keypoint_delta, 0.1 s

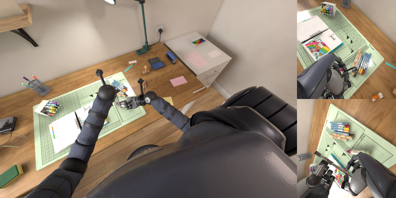R -183 606 309, -96 12 -25, -3 85 52, 7, tips 15 30 107, 19 61 108, 7 44 64, -10 43 57, -22 41 51. L -200 573 374, 35 70 63, 86 -51 9, 2, tips 16 -35 107, 18 -58 109, 6 -45 63, -10 -43 56, -22 -42 51. Camera 1486, 0 87 49, 100 0 0

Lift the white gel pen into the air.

R516500501500495497500506504t502496500i498507499m500499509r500498507l501498506 L500499500497503499504498500t503482485i503516492m500500501r500501500l501501501
